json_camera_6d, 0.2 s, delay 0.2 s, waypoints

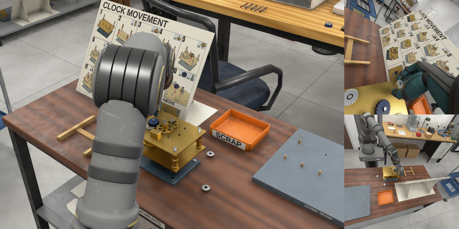R -41 -16 1047, 2 83 55, -1 -55 83, 22, tips 13 21 104, 20 57 106, 5 55 105. Base. Camera 702, -1 -82 -57
{"arm": {"position": [-0.041, -0.016, 1.047], "rotation": [-1.000, 0.019, 0.003, -0.008, -0.555, 0.832], "gripper": 0.022, "thumb": [0.013, 0.021, 0.104], "index": [0.020, 0.057, 0.106], "middle": [0.005, 0.055, 0.105]}, "base": [0.000, 0.000, 0.000]}

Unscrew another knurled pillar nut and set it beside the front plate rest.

{"arm": {"position": [-0.041, -0.019, 1.048], "rotation": [-0.602, -0.446, 0.663, 0.798, -0.350, 0.490], "gripper": 0.023, "thumb": [0.013, 0.021, 0.104], "index": [0.020, 0.057, 0.106], "middle": [0.006, 0.057, 0.105]}, "base": [0.000, 0.000, 0.000]}
